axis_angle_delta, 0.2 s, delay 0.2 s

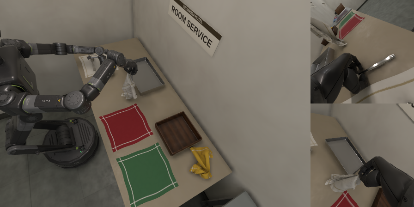R 648 -160 1102, 0 0 -100, 91 42 0, 0, tips 14 48 121, 21 57 126, 3 56 125, -13 51 122, -28 53 110. L 534 159 807, 1 0 -100, 0 100 0, 6, tips 17 -31 106, 18 -60 107, 7 -44 67, -10 -42 59, -22 -40 53. Base. Camera 403 -901 1875, 31 47 -82, 89 -45 8

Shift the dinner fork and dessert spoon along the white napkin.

right position: 0.0 0.0 0.0; thumb: 0.5 2.1 -1.1; index: -0.1 -1.8 -0.7; middle: 0.1 -0.8 -0.4; ring: 0.0 0.0 0.0; little: 0.0 0.1 0.0
left position: 0.0 0.0 0.0; gripper: 1.1; thumb: 0.0 0.3 0.0; index: -0.1 -0.6 0.0; middle: 0.0 0.0 0.6; ring: 0.0 0.0 0.3; little: 0.1 0.1 0.4
base: 0.0 0.0 0.0
